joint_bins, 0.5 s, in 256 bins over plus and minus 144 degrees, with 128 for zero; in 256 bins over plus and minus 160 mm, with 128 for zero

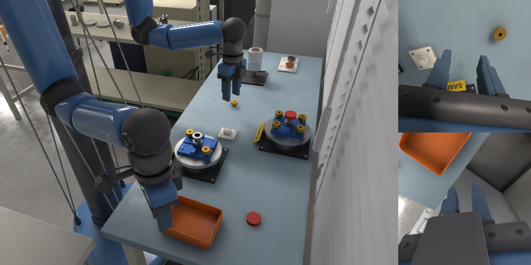R joints 22 5 104 0 -108 -69, 433 -359 133, 0 0 -100, 73 -68 0, 24. L joints -2 -4 107 0 -103 -21, 412 204 97, 0 -1 -100, 38 92 -1, 42. Torso joints 805. Base. Camera 654 -668 643, -31 72 -62, 93 36 -4

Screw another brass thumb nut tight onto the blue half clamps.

128 128 128 128 128 128 66 138 128 124 128 132 148 115 128 128 128 128
